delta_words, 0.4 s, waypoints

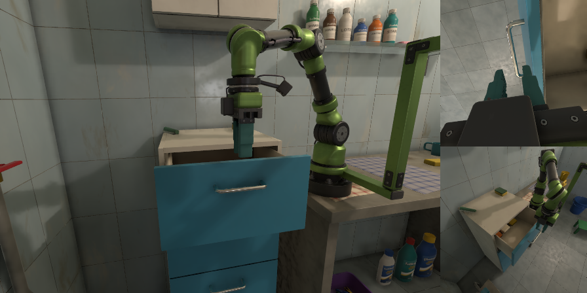R 49 111 448, 0 100 0, -21 0 98, 27. Camera 337, 0 22 97, 100 2 0

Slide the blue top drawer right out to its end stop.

R right 1 down 100 near 1 tipaway 0
